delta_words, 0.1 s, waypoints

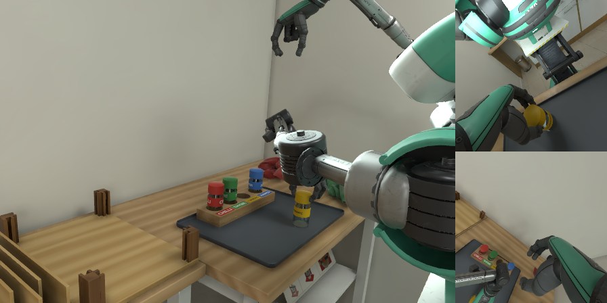R 166 -40 1032, 1 100 0, -79 1 61, 45, tips 16 17 124, 24 77 125, 7 77 125, -10 40 66, -21 39 60. L 237 352 966, 0 100 1, -84 -1 54, 37, tips 16 -18 124, 24 -70 125, 5 -70 124, -10 -43 56, -22 -41 51. Base. Camera 449, 1 24 97, 100 -5 0

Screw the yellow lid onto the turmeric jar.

R left 2 down 1 away 1 tipaway 1 open 1t501499501i500498500m500500500r500500500l499500499 L down 9 tipaway 0 close 14t503464489i498518495m500514495r500501501l501501501 B500501500
